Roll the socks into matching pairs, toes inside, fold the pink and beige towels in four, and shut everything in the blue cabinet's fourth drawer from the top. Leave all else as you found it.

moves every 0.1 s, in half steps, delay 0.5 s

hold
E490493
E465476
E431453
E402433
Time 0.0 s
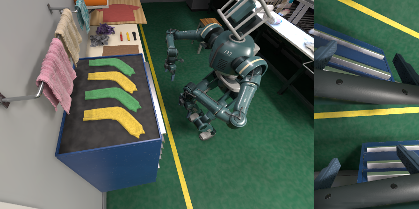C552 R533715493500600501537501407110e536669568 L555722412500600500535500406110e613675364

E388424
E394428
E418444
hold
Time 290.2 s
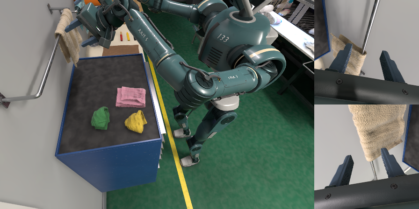C552 R422575433423548458549586510055e502590508 L431576381413549511450414490055e527572322

B500467499
L500500500 B500469500
B500472500
B500477499
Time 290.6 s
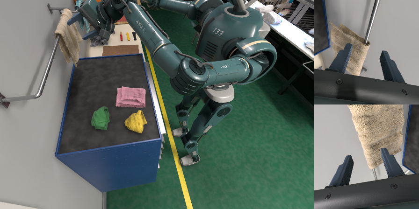C552 R419575446423548458549586510055e500590520 L429576393413549511450414491055e524572334

B500483499
B500488500
hold
hold
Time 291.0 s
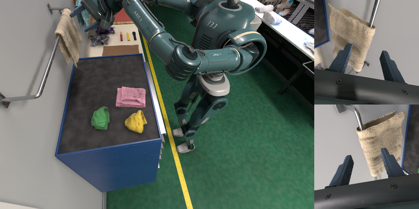C552 R417575461423548458549586510055e497590534 L426576408413549511450414491055e522572348

hold
R500500498
hold
hold
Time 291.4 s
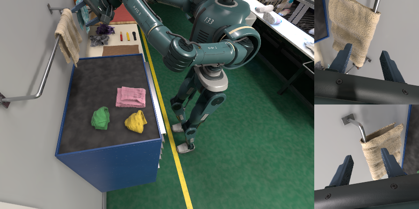C552 R415575469423548458549586510055e496590542 L425576417413549512450414491055e520572357

hold
hold
R486506489501502496500 L485506491501498496500
R471512480503504493500 L470512484500498492500
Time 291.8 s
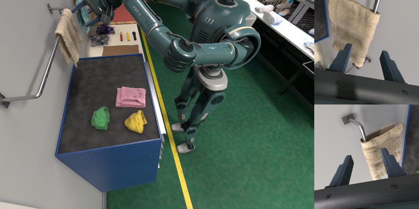C552 R415575469423548458549586510055e496590542 L425575416413549512450414491055e520572356

R464516475506504491500 L463514481500498492500
R464514475503504493500 L465514479500496492500
R466514475503504493500 L467512481500496492500
R466514475503504493500 L467512481500496492500
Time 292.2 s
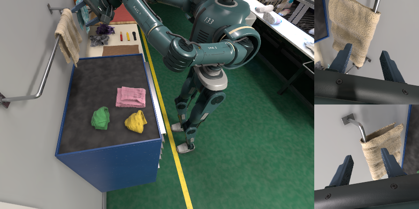C552 R415575469423549458550586510055e496590542 L425576416414549511450414491055e520572357

R466514475503504493500 L466512483500496490500
R470514478503504493500 L468512484500498492500
R482508486 L480506490499498496500
R495502495500500498500
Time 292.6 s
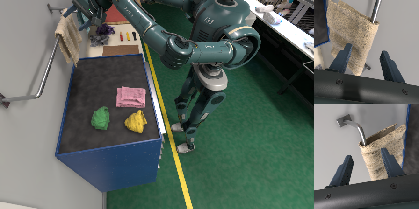C552 R407579463425555462555583511055e492588534 L417579412417555509445417490055e518573361

R500498502 L502498500
hold
R498500498 L498502498
R494504487 L494504497
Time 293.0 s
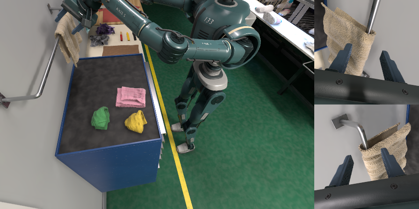C552 R401581458428560465560579511055e489585523 L410581408420560507439421489055e515573367

R490508478 L491508496
R487508473 L489510496
R486508477 L489512496
R487510481 L488510498
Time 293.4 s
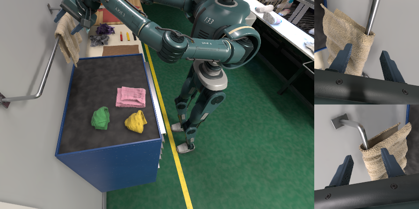C552 R400581458428560465561579511055e489584522 L410581408420560506439421488055e515573368

R488510486 L488510498
R488510488 L488512498
R488512490 L488512498
R487512491 L488512500
